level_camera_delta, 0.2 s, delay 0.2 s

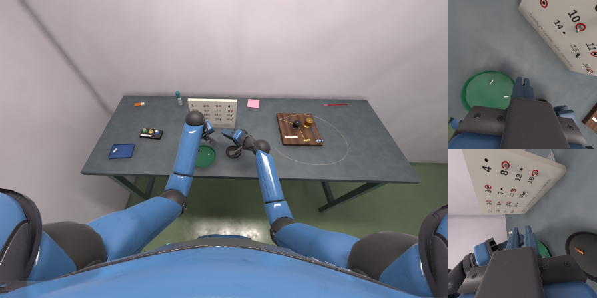R 8 650 530, -66 36 66, 47 88 -1, 14. L -90 683 527, 10 94 34, 86 -25 45, 4. Camera 759, 0 83 55, 100 0 0

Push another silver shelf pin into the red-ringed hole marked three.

R466496506 L503484542505532485496
